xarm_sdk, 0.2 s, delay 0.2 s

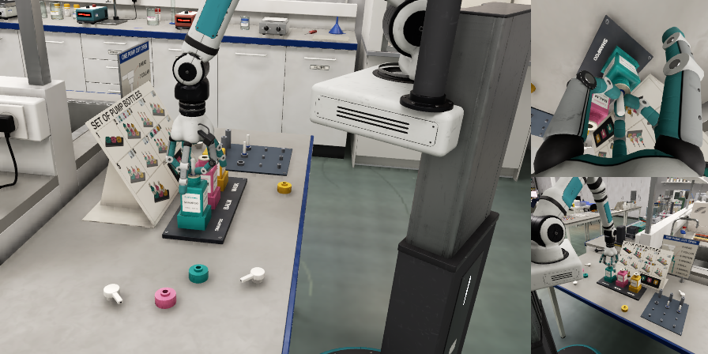R 443 271 143, 0 1 -100, 97 24 0, 8, tips 0 -12 133, 89 -29 145, 8 10 133, -7 10 132, -89 -29 145. Base. Camera -357 1007 633, 56 -71 -42, -77 -63 4
arm.set_servo_cartesian([443.2, 270.8, 143.2, -179.9, -0.3, 103.8])
arm.set_gripper_position(46)
arm.move_thumb(0.0, -11.6, 132.5)
arm.move_index(89.3, -29.0, 145.4)
arm.move_middle(8.4, 10.1, 132.7)
arm.move_ring(-6.7, 10.0, 132.3)
arm.move_little(-89.5, -28.9, 145.4)
base.move(0.0, 0.0, 0.0)

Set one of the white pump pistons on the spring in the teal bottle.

arm.set_servo_cartesian([443.3, 270.9, 143.1, -179.8, -0.3, 103.9])
arm.set_gripper_position(124)
arm.move_thumb(0.0, -19.9, 132.1)
arm.move_index(103.1, -33.3, 137.1)
arm.move_middle(12.5, 16.2, 132.5)
arm.move_ring(-10.9, 16.1, 132.1)
arm.move_little(-103.3, -33.2, 137.0)
base.move(-0.1, 0.1, 0.0)
